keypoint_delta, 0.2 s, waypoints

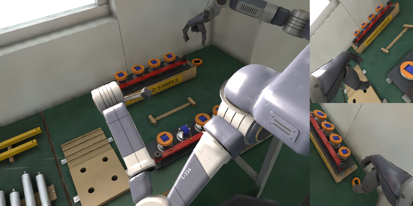R 140 579 1047, 0 100 -1, -83 1 55, 68, tips 15 5 125, 24 88 126, 6 88 125, -10 40 66, -21 39 59. L -164 607 578, 0 100 0, 26 0 -97, 66, tips 15 -6 125, 24 -87 126, 6 -88 125, -10 -40 66, -22 -39 60. Base. Camera 760, -6 68 73, 100 8 0

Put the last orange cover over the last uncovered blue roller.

R518522552500500494503499513t500500500i500500500m500500500r500500500l500500499 L500500500499500504501500496t500500500i500501500m500501500r500500500l500500500 B500500500
